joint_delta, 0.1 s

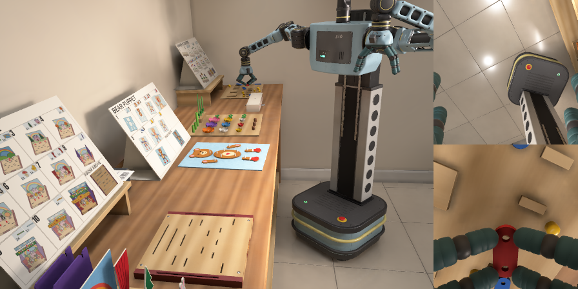R joints 81 130 -109 77 -77 66 -35, 41 -714 828, 0 1 -100, -92 39 0, 10, tips 19 -13 109, 19 13 109, -19 13 109, -19 -14 109. L joints 116 86 -86 121 -72 114 -37, 340 353 1087, 1 0 -100, 24 -97 0, 112, tips 19 66 131, 19 -66 131, -19 -66 131, -19 66 131. Torso joints 662. Base. Camera 1556 1059 1343, -53 -76 -37, -80 59 -7

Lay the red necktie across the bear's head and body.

R501499499498500500499490t500503498i500495497m500496498r500504498 L500499500500500500501500 B545540500
